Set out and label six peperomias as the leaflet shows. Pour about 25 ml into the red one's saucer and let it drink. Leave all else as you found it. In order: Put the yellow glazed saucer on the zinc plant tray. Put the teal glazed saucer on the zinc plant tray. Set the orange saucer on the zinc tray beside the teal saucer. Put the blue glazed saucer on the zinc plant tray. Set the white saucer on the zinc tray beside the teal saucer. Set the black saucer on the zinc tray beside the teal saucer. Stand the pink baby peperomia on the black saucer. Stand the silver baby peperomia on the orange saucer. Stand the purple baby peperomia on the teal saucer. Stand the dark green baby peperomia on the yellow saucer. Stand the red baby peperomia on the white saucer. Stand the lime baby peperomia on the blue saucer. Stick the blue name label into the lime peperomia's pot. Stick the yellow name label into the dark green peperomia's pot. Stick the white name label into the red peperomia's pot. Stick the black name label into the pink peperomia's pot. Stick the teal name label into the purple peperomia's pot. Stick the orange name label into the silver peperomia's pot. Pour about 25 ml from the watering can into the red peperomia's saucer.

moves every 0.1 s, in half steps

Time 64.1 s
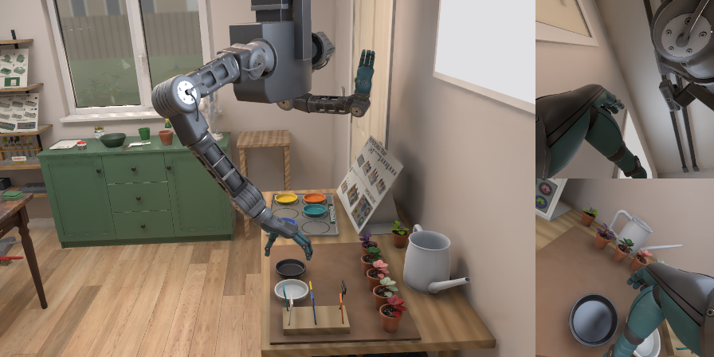C521 R506672537508600498596492474096t515481619i521612620m504613622r487613618e436547534 L586550672479458412473590464096t515512623i521394624m504394625r487393622e519590754

R502494398498538500500
R501494405498536500500
R503494427500528500500
R500496451500518500500
R500498476
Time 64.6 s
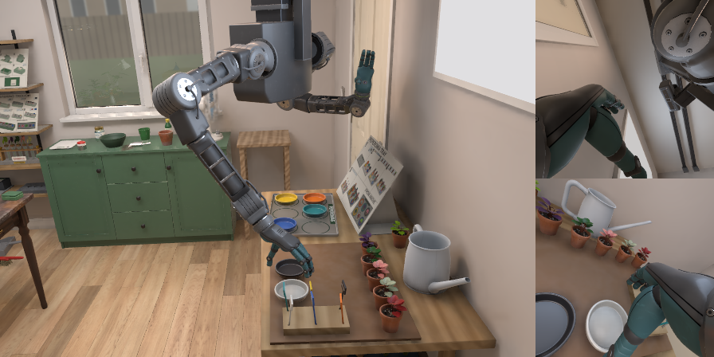C521 R506670518507600496587492452096t515481619i521612620m504613622r487613618e437546533 L585550672479458412473590464096t515512623i521394624m504394625r487393622e519590754

R501500492498504500500
hold
R500500502500500500500
hold
R500500500
